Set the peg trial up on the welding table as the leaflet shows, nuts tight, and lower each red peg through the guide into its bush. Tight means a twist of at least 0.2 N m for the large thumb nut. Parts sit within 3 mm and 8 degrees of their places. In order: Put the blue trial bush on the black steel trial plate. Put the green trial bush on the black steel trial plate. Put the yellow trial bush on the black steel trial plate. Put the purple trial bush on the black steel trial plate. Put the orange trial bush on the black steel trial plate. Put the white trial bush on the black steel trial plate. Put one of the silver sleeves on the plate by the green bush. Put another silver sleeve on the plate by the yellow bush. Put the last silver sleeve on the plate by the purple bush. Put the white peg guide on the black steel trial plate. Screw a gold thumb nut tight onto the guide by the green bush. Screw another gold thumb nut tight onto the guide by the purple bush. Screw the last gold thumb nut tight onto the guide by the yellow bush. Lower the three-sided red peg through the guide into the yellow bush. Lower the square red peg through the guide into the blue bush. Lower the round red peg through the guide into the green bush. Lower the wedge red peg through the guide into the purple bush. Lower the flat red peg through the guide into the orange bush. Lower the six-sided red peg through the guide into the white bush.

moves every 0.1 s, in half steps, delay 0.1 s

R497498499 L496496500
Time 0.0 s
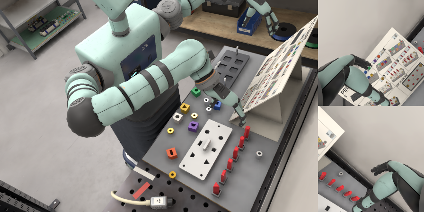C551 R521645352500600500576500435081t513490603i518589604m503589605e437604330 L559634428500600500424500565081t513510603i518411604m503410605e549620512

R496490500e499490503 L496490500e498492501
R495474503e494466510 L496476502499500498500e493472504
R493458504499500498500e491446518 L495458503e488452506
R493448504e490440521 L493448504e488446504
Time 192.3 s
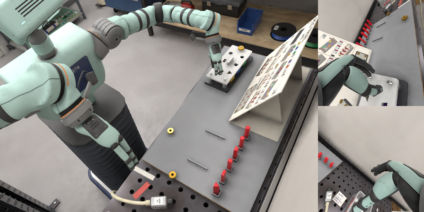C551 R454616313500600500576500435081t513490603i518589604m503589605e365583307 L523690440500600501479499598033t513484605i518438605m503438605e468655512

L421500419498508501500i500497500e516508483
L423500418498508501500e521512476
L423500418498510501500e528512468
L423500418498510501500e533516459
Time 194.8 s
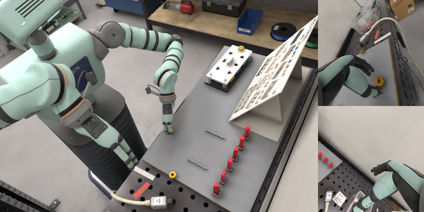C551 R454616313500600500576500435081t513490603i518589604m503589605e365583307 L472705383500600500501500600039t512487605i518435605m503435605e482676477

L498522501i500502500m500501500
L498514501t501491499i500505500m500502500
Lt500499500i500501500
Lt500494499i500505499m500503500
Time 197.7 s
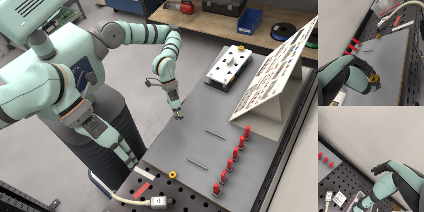C551 R454616313500600500576500435081t513490603i518589604m503589605e365583307 L482698396500600500458500591019t513476604i518445605m504445605e481670487

L566482585502414499500e488460551
L566482585502416499500e491458540
L566484585501414497500
L566484585502414499500
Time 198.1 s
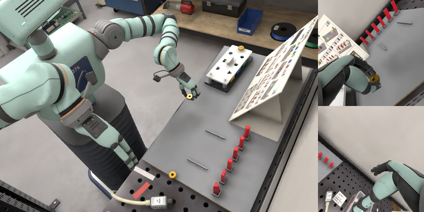C551 R454616313500600500576500435081t513490603i518589604m503589605e365583307 L497694415499600499412500548019t513476604i518445605m504445605e478661500

L566482585504414498500
L566482585504416498500
L562482583502418499500
L557482577502424499500
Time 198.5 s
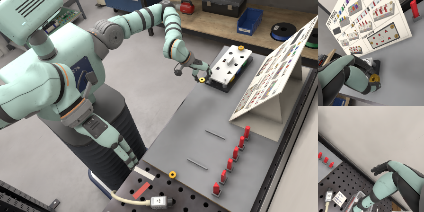C551 R454616313500600500576500435081t513490603i518589604m503589605e365583307 L512691433499600499401499485019t513476604i518445605m504445605e478649504

L543486559504442498500e509468495
L526488538502462499500e506484495
L512492519502482499500e504494496
L501496506e503500496
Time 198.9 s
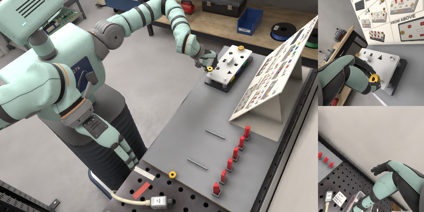C551 R454616313500600500576500435081t513490603i518589604m503589605e365584307 L520689444500600500414500449019t513476604i518445605m504445605e479641504

Le501506497
hold
hold
hold
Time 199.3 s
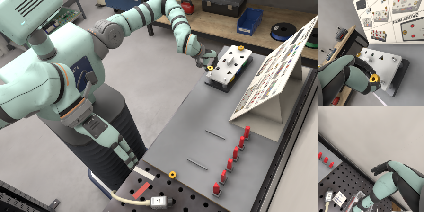C551 R454616313500600500576500435081t513490603i518589604m503589605e365583307 L521689445500600501414500449019t513476604i518445605m504445605e479641504

hold
L500502500
L500508500
L499510498
L497508499
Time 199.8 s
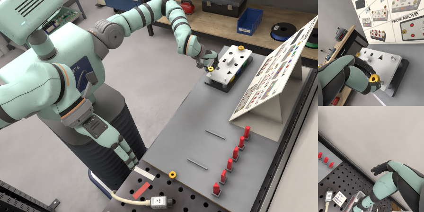C551 R454616313500600500576500435081t513490603i518589604m503589605e365583307 L521691445500600501414500449019t513476604i518445605m504445605e479642504

L496506502
L496504502
L497502499
L497504499
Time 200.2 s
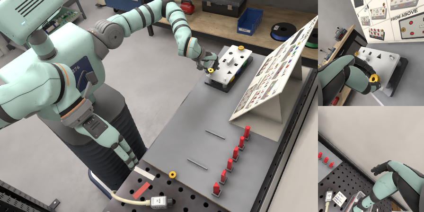C551 R454616313500600500576500435081t513490603i518589604m503589605e365583307 L521693445500600500414500449019t513476604i518445605m504445605e479644504

L498504501
L498502501
L498500501
hold
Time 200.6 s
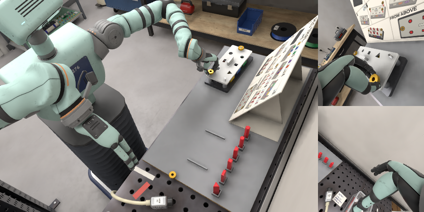C551 R454616313500600500576500435081t513490603i518589604m503589605e365583307 L521694445500600500414500449019t513476604i518445605m504445605e479645504

hold
hold
L498498501
L498502501
L498502501
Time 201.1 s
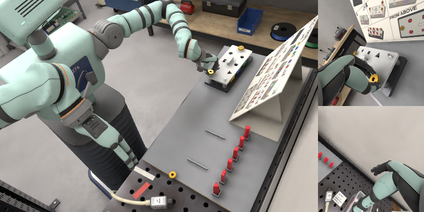C551 R454616313500600500576500435081t513490603i518589604m503589605e365583307 L521695445500600501414500449019t513476604i518446605m504445605e479645504

L498502501
hold
hold
L496498500500528500500t501484495i500508498
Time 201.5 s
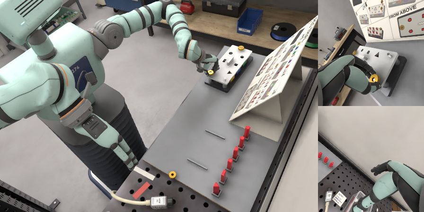C551 R454616313500600500576500435081t513490603i518589604m503589605e365583307 L521695445500600501414500449019t513477605i518446605m504445605e479646504

L496498500498560501500e463502541
L496498500498584501500
L496498500498600501500t501486496i499507498m500505499e434512560
L496498500499608498500
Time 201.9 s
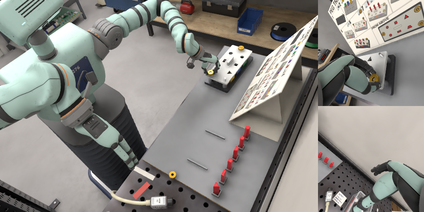C551 R454616313500600500576500435081t513490603i518589604m503589605e365583307 L521696444499600500400499496018t513476604i518445605m504445605e472646512

L496498502499608498500t501487496
L496498502499608498500i500508498
L496498502499608498500e488512506
L498498501499606498500
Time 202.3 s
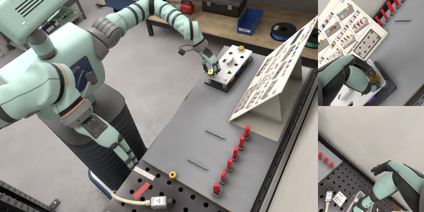C551 R454616313500600500576500435081t513490603i518589604m503589605e365583307 L520696445499600501429499570018t514476604i518445605m503445605e461648520

L498498501498606501500
L498498501498608501500e544526459
L498498501498608501500t499488496
L498498501498608501500
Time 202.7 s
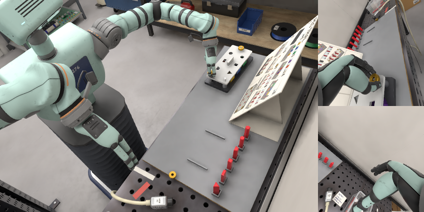C551 R454616313500600500576500435081t513490603i518589604m503589605e365583307 L520696445500600500503500600018t515476604i518445605m503445606e466652515

L498498501500604500500
L499496498500590500500
L499496498500570500500
L497496499502540499500
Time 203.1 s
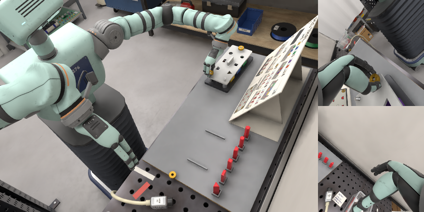C551 R454616313500600500576500435081t513490603i518589604m503589605e365583307 L521696445500600499568501573018t514476604i518445605m503445605e478653503

hold
hold
Lt498487496
Lt498490498i499506499m500503499
Lt499497499i500502499m500501499
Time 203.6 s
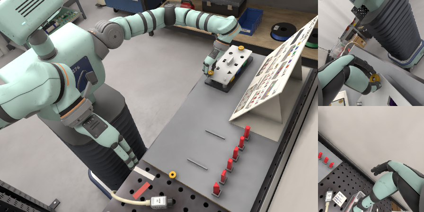C551 R454616313500600500576500435081t513490603i518589604m503589605e365583307 L521696445500600500576500565018t514476604i518445605m503445605e481652499

L497496499500498500500t500501500i500499500m500499500
Lt500501500i500499500m500499500
L496496497499498498500t500501500i500498500m500498500
L489496492499500498500t500502500i500497500m500497500
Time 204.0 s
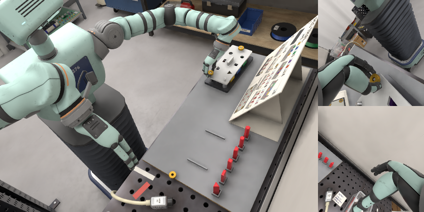C551 R454616313500600500576500435081t513490603i518589604m503589605e365583307 L521696445500600500575500566022t515478604i518444605m503444605e481652499

L486496485t500505500i500494500m500493500
L492498479500490500500t499504500i500495500m500495500
L499498476500478500500t497501500
L501496475498472501500t496498499
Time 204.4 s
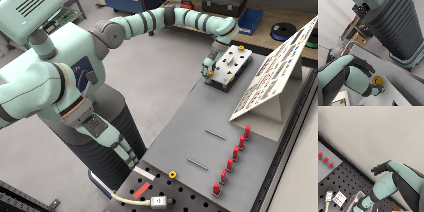C551 R454616313500600500576500435081t513490603i518589604m503589605e365583307 L519696443501600500573500569036t516487605i518439605m503439605e481653500

L497496477498472501500t496495499i499500500
L492496479500472500500t497492499
L485496483500472500500t499491499
L482496491500472500500t502490500e482510518
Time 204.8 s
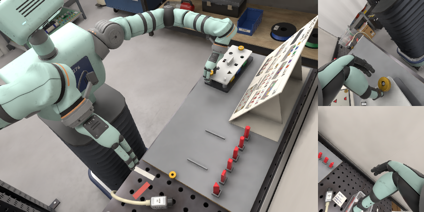C551 R455616313500600500576500435081t513490603i518589604m503589605e365583307 L520696438500600500557500582040t510490604i518438605m503438605e479654501

L481496498500470500500t505491500
L482498505498470501500t508493500
L486498512498470501500t510496501
L491498518500470500500t510501501
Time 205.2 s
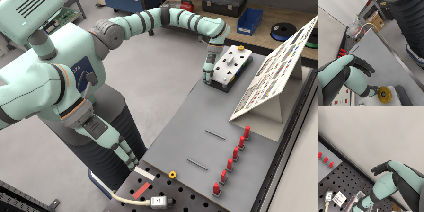C551 R454616312500600500576500435081t513490603i518589604m503589605e365583307 L517695436500600500538500592028t506479603i517438605m503438605e475655506

L498500519500472500500t508505501
L507500519500472500500t505508501
L514500518500470500500t502511502
L519500515500470500500t499512502
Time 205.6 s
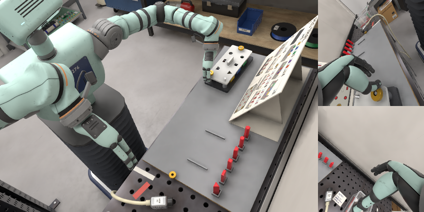C551 R454616313500600500576500435081t513490603i518589604m503589605e365583307 L517695440500600500517500599024t518475603i517438605m503438605e470654511

L522500511500472500500t496513502
L524498503500472500500t494511501
L525498496500472500500
L520498490499472498500t492501500
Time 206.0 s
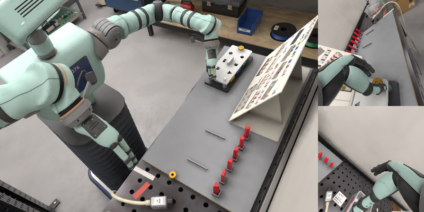C551 R454616313500600500576500435081t513490603i518589604m503589605e365583307 L521696442499600500495500600038t521489605i517438605m503438605e468653513

L515496486499472498500t492497500
L507496483502472499500t493493499
L500496482500472500500t495490499
L494494483499472498500t499489499
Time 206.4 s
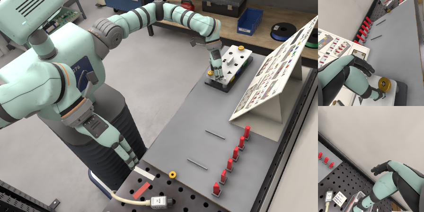C551 R454616313500600500576500435081t513490603i518589604m503589605e365583307 L526696440500600500474500596044t510494605i517438605m503438605e469651513

L488496486499472498500t503488500
L484496490500470500500t507490500
L481496498500470500500t510492501
L479496506500472500500t511497501
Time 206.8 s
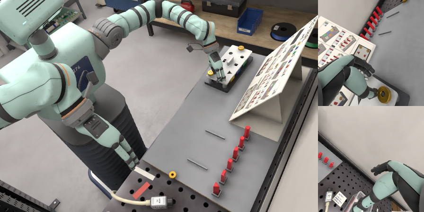C551 R455616313500600500576500435081t513490603i518589604m503589605e365583307 L525696437500600500453500589031t502481603i517438605m503438605e469648514

L480496513500472500500t511503502
L485498519500470500500t509508502e484500513
L492500524500470500500t506511502
L502500526500472500500t502513502
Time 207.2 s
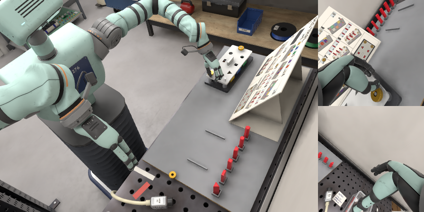C551 R454616312500600500576500435081t513490603i518589604m503589605e365583307 L522695438500600500435500576023t516473603i517438605m503438605e465646517

L506500526500472500500t498513501
L512500523500470500500t496512501
L518500518502472499500t492508500
L520498512502472499500t491503500
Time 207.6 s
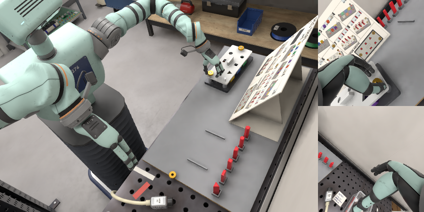C551 R454616313500600500576500435081t513490603i518589604m503589605e365583307 L523696443500600499420501560037t522488605i517438605m503438605e463645519

L522498507500472500500t491498500
L520498499500472500500t492493500
L514496493502472499500t495489500
L510496488502472499500t499487500
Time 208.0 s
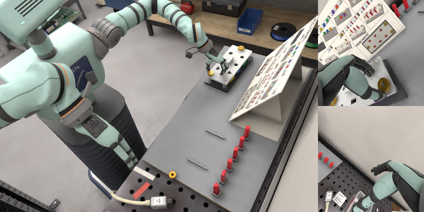C551 R454616313500600500576500435081t513490603i518589604m503589605e365583307 L528696445500600499409500542046t511496604i517438605m503438605e466645517

L503496485500472500500t504486500
L495496485500470500500t508487500
L488494486499470498500t511489500
L483494488499470498500t513492500
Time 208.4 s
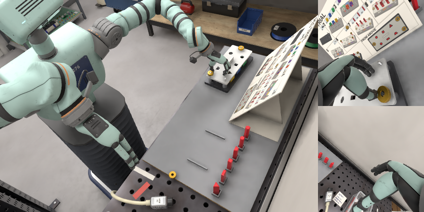C551 R455616313500600500576500435081t513490603i518589604m503589605e365583307 L530696443500600500402500521035t499485603i517438605m503438605e470644513

L477496494500470500500t513500501
L474496502501472502500t512506502
L477498512501472502500t509510502
L479498520500470500500t505513503
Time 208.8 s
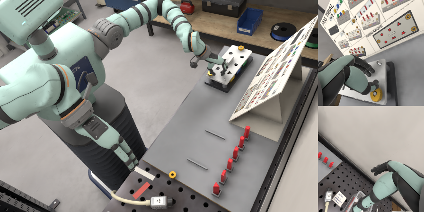C551 R454616312500600500576500435081t513490603i518589604m503589605e365583307 L526696441500600500400500500021t515472602i517438605m503438605e473644511

L482498522500472500500t500511502
L480498510t498510502
L478496500502496499500t497507501
L483496497t493502500
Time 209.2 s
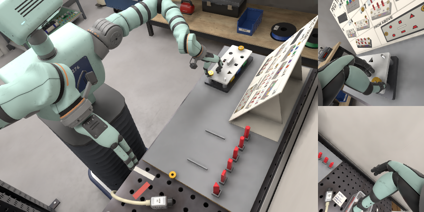C551 R454616313500600500576500435081t513490603i518589604m503589605e365583307 L523696445500600499402500482035t521485605i517438605m503438605e473642511

Lt493497500
Lt494496499
hold
L498496501
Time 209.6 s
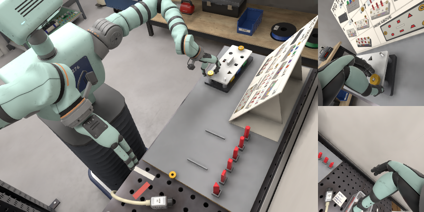C551 R454616313500600500576500435081t513490603i518589604m503589605e365583307 L521696444501600500402500481035t514485605i517438605m503438605e473642511

L508496503
L515496508
L512496514500498500500
L507496519500496500500
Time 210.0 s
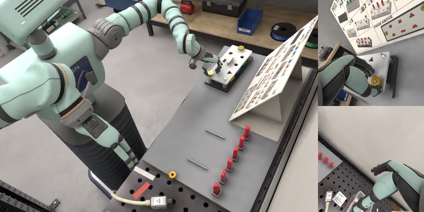C551 R454616313500600500576500435081t513490603i518589604m503589605e365583307 L523696445500600500402500481036t513486604i517438605m503438605e473642511

L510498520500496500500t499494500
L515498517500496500500t498492500
L521498510t499489500
L523498502502496499500t501487499
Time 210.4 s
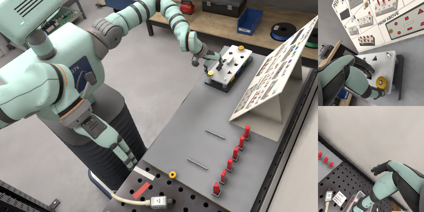C551 R454616313500600500576500435081t513490603i518589604m503589605e365583307 L525696449500600500402500478041t511492605i517438605m503438605e472640512

L519498493t504486499
L512498485499496498500t506490499
L504496478499494498500
L494496476500494500500t509498500
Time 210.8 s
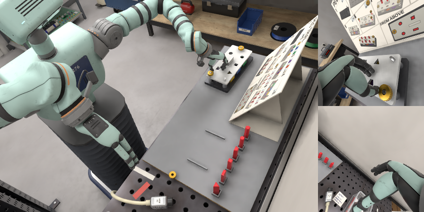C551 R455616313500600500576500435081t513490603i518589604m503589605e365583307 L529696448500600500403500476029t507479604i517438605m503438605e474643510

L486496480500496500500t506502501
L480496488499496498500t503504501
L478496496499496498500t500506501
L477498503500496500500t498507501
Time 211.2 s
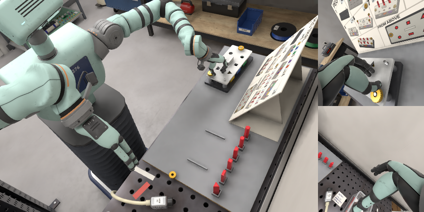C551 R454616313500600500576500435081t513490603i518589604m503589605e365583307 L528696443500600500404500473025t517476604i517438605m503438605e476645507

L479498511t497508501
L481498516501498502500t495509501
L487496522500496500500t492508501
L496496527500496500500t491505500
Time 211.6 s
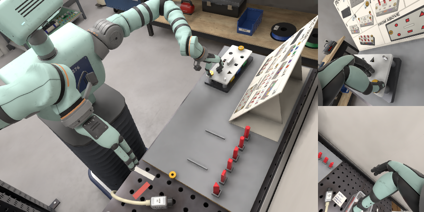C551 R454616312500600500576500435081t513490603i518589604m503589605e365583307 L524696445500600500405500470032t521483605i517438605m503438605e475643508

L506498524500496500500t490500499
L514498520502496499500t492496499
L519496511502496499500t495494499
L521496501500496500500t499493499
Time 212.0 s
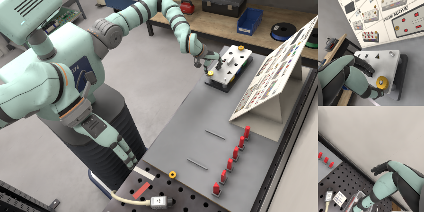C551 R454616313500600500576500435081t513490603i518589604m503589605e365583307 L525696449500600500406500467040t509490604i517438605m503438605e474640510

L518496491500496500500t502493500
L512498487500496500500t505494500
L504496482499496498500t508494501
L498496479499496498500t510496501
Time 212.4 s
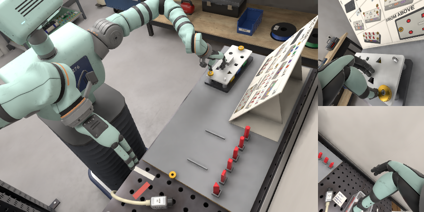C551 R454616313500600500576500435081t513490603i518589604m503589605e365583307 L529696449500600500407500464034t502484603i517438605m503438605e476643508

L490496476500496500500t511500501
L483496480500496500500t511505502
L476498488500496500500t509509502
L472498498500496500500t506512502
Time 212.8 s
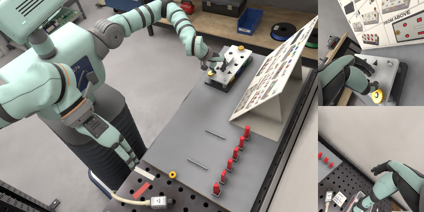C551 R455616313500600500576500435081t513490603i518589604m503589605e365583307 L528696445500600500408500462022t513473602i517438605m503438605e478645505

L473496509500496500500t502512501
L479496515500496500500t498509501
L488498520500496500500t497506501
L497498521500496500500t496503500
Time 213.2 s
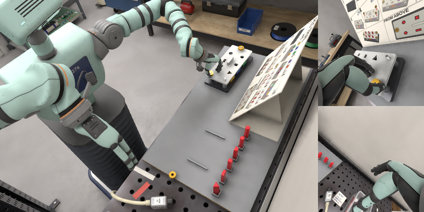C551 R454616313500600500576500435081t513490603i518589604m503589605e365583307 L523696446500600500409500459036t520486605i517438605m503438605e477643506

L504498521500496500500t495499500
L509496518500496500500t494495500
L515496512500496500500t493491500
L520498508500496500500t494487499
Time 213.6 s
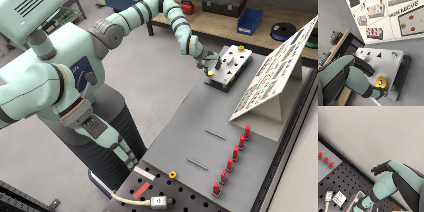C551 R454616313500600500576500435081t513490603i518589604m503589605e365583307 L524696449500600500410500456045t516495605i517438605m503438605e475640508

L522498500500496500500t498484499
L522496491500496500500t502482499
L516496483501496497500t507480499
L507498478499494498500t512481499
